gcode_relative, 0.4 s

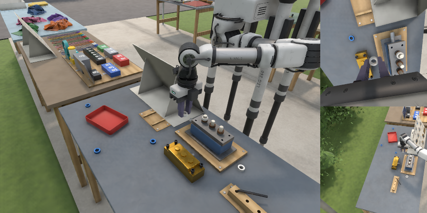R 592 138 163, -1 0 -100, -100 1 1, 24. Base. Camera 1037 599 639, -48 -66 -58, -81 58 0

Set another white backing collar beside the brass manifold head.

G91 G1 X20.4 Y-15.2 Z-98.9 A0.0 B0.0 C0.0 S17.0
